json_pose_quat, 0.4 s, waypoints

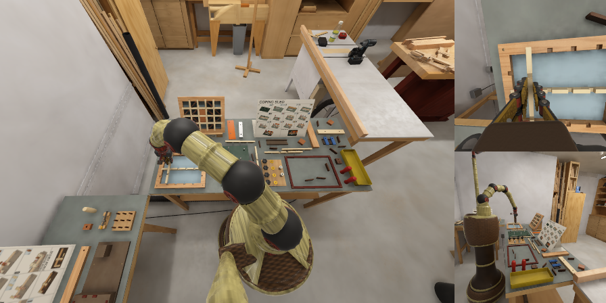R 583 472 934, 7 9 -99, -21 -97 -11, 11. Base. Camera 45 186 1884, 48 -11 -87, -22 -98 1
{"arm": {"position": [0.583, 0.472, 0.934], "rotation": [0.051, -0.993, 0.107, -0.028], "gripper": 0.011}, "base": [0.000, 0.000, 0.000]}

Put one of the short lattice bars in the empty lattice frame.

{"arm": {"position": [0.585, 0.482, 0.927], "rotation": [0.058, -0.993, 0.100, -0.028], "gripper": 0.000}}
